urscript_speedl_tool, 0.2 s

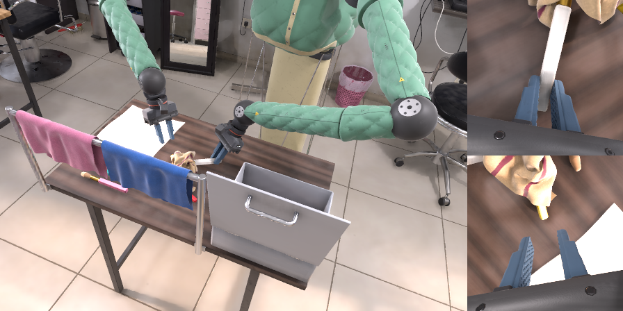R -163 819 919, 23 93 -28, -78 0 -63, 30. L 19 865 876, -44 87 -24, -47 0 88, 15. Camera 1653, 7 69 72, 100 -10 0

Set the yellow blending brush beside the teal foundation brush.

speedl(in_tool([0.032, 0.000, 0.074, 0.01, 0.16, -0.07]), a=5) # right
rq_move(185) # right
speedl(in_tool([0.000, 0.000, 0.000, 0.00, 0.00, 0.00]), a=5) # left
rq_move(236) # left
